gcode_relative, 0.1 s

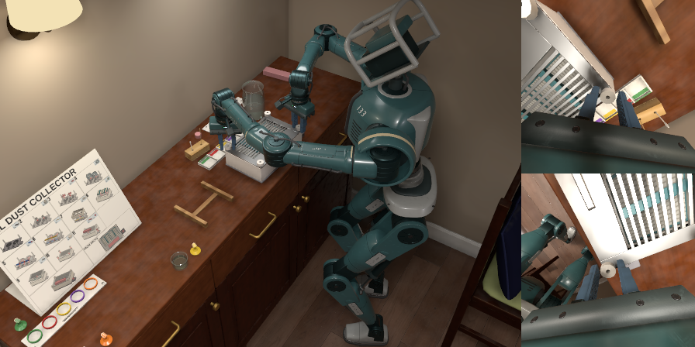R 335 -151 92, 0 0 -100, 79 -62 0, 31. L 573 -10 93, 1 0 -100, 98 18 1, 31. Base. Camera 169 1394 1359, 15 -70 -70, -99 -17 -4

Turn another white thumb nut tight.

T1 G91 G1 X0.0 Y0.0 Z0.0 A0.1 B0.0 C1.8 S0.3
T2 G91 G1 X0.6 Y0.5 Z-0.2 A0.1 B0.1 C2.1 S0.3
